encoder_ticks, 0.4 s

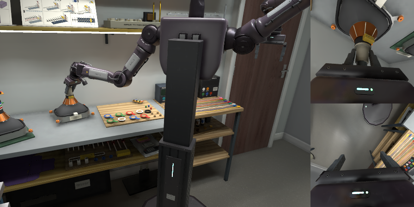R joints 27 134 -5 135 -77 46 139, 286 -360 506, 0 0 -100, 19 98 0, 110. L joints -11 30 90 68 -27 -64 26, 72 850 197, 4 51 -86, -100 9 0, 41. Torso joints 900. Base. Camera -1006 -219 661, 87 34 -36, 38 -93 3
2355,3577,1995,3580,1175,2575,3626,110,1928,2386,3074,2827,1737,1317,2340,41,900,0,0,2048

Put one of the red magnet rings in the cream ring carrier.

2354,3576,1997,3582,1176,2575,3629,110,1929,2389,3076,2824,1737,1315,2339,48,900,0,0,2048
